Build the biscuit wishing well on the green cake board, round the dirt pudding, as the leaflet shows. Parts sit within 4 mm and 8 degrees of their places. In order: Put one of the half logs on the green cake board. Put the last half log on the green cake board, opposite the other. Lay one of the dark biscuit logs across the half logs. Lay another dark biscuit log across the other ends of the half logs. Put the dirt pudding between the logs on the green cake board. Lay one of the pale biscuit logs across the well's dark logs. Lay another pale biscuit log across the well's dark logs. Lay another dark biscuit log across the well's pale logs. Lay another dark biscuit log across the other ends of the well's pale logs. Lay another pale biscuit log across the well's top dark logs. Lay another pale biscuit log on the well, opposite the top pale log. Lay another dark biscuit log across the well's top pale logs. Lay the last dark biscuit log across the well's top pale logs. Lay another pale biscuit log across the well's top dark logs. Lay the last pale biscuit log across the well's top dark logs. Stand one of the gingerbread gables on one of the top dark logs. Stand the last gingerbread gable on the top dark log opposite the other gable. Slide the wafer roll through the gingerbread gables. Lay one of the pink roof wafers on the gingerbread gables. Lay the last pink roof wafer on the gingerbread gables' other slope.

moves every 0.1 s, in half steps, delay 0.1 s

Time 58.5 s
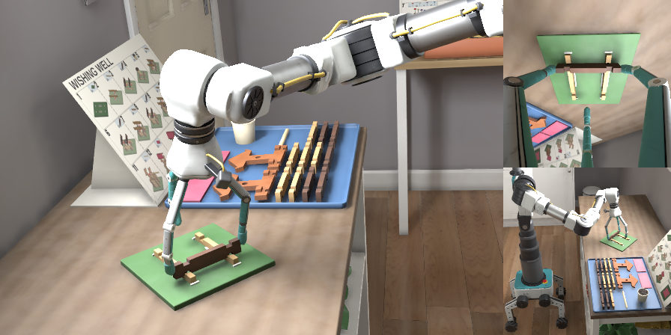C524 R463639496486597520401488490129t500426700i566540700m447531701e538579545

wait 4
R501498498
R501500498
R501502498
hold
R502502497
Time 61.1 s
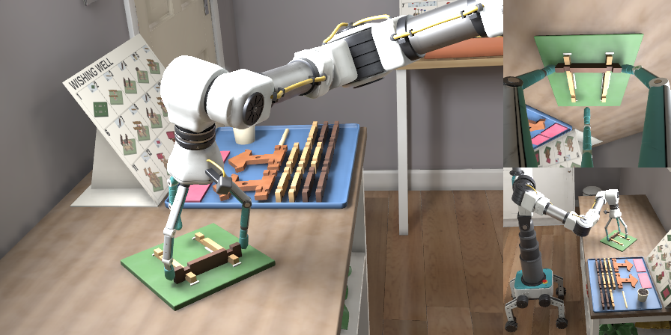C524 R463641496486597520401488490131t500424699i568541699m447531701e539580544

Rt500494501i505502501m493504500
Rt500492500i507503500m485509499
Rt500496500i504501500m486508499
Ri500499500m491505499
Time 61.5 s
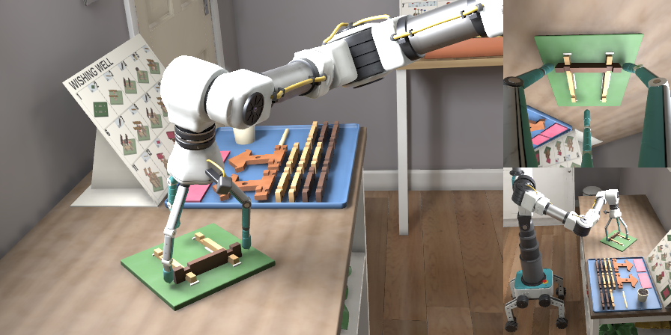C524 R463641496486597520401488490147t500418700i574544700m438536701e539580544

Ri498498500
Ri497498500
Rm499501500
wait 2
R501486498
R503472502500498500500
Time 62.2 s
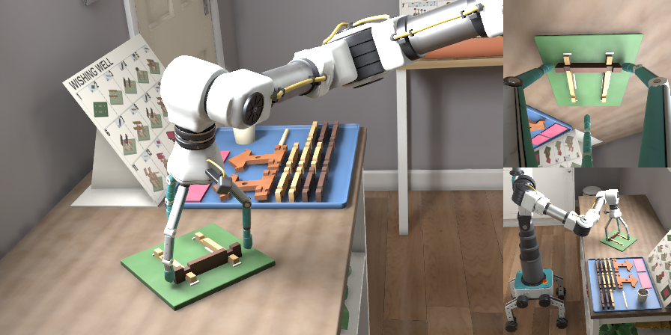C524 R463641496486597520401488490153t500417699i571542700m428542700e539580544

R512452515500494500500
R524440533500488500500t500503500i498499500m502499500
R541444563500478500500t500504501i495497501m504497501
R553454589500470500500t500509501i489493502m510494502e570470597
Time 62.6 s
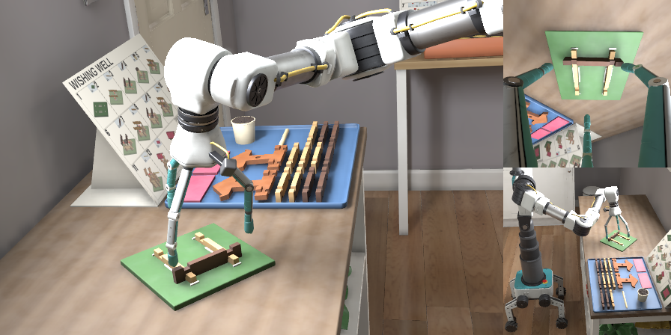C524 R465634500485597519402488486150t500419699i570541700m429541700e540578547

R566474606500466500500t500501500i499499500m500499500
R571486614500464500500t500497499i504502499m497502499
R573494615500462500500
R571496614500460500500
